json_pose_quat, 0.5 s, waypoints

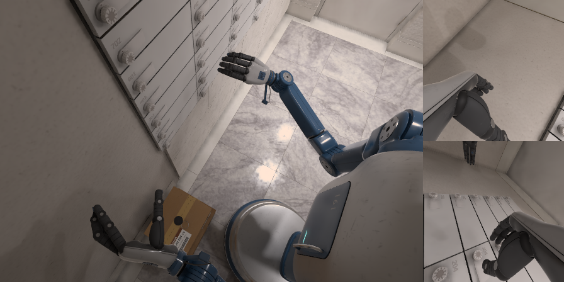R 673 -471 1041, 99 6 -13, 6 64 76, 56, tips 21 28 176, 30 105 178, 6 105 178, -18 106 173, -39 109 155. L 627 200 1189, 79 -62 -6, -59 -72 -37, 136, tips 21 15 175, 30 -148 177, 6 -149 178, -18 -150 173, -40 -147 146. Camera 396 166 1823, 19 -35 -92, -87 -49 1
{"right": {"position": [0.673, -0.471, 1.041], "rotation": [0.590, 0.298, 0.688, 0.299], "gripper": 0.056, "thumb": [0.021, 0.028, 0.176], "index": [0.030, 0.105, 0.178], "middle": [0.006, 0.105, 0.178], "ring": [-0.018, 0.106, 0.173], "little": [-0.039, 0.109, 0.155]}, "left": {"position": [0.627, 0.200, 1.189], "rotation": [0.099, 0.631, -0.362, 0.679], "gripper": 0.136, "thumb": [0.021, 0.015, 0.175], "index": [0.030, -0.148, 0.177], "middle": [0.006, -0.149, 0.178], "ring": [-0.018, -0.150, 0.173], "little": [-0.040, -0.147, 0.146]}}

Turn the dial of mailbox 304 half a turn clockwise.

{"right": {"position": [0.703, -0.456, 1.026], "rotation": [0.697, 0.098, 0.703, 0.099], "gripper": 0.057, "index": [0.030, 0.106, 0.178], "middle": [0.006, 0.106, 0.178]}, "left": {"rotation": [0.100, 0.630, -0.361, 0.680]}}
